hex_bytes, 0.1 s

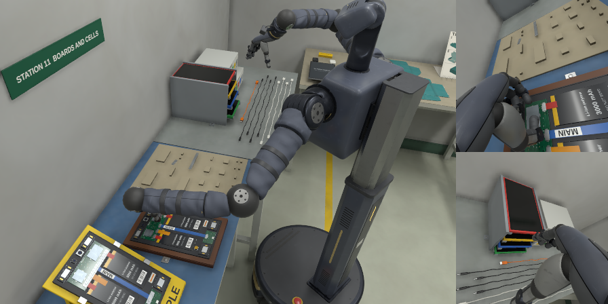R 156 579 1401, 0 100 0, -67 0 74, 96, tips 15 -12 123, 21 106 124, 4 106 125, -13 107 122, -28 104 102. L -197 912 822, 14 99 6, 4 5 -100, 11, tips 17 -29 107, 17 -66 108, 6 -44 74, -10 -40 66, -21 -39 59. Base. Camera 957, 3 61 79, 100 -5 0

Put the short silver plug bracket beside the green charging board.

8008008008008008000008008008008008008008008008008008008008008008008326D98148297DB704E2D800800800800800800800800800800800800800800800800800800
